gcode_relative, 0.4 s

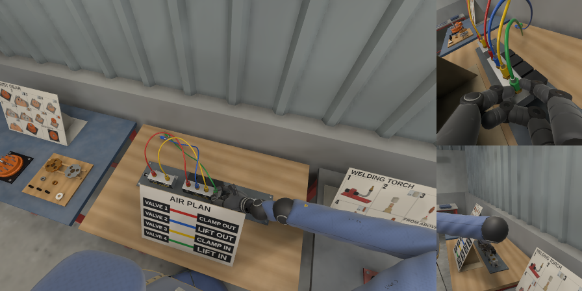R 537 9 82, 21 76 -61, 83 -47 -31, 0, tips 0 -1 169, 15 27 177, -15 -24 120. Base. Camera 195 -134 1063, 52 19 -84, 33 -94 -1

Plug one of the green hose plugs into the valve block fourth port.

G91 G1 X0.3 Y0.0 Z-0.2 A0.0 B0.0 C0.0 S0.5
M100 (thumb) 0.0 -8.1 5.0
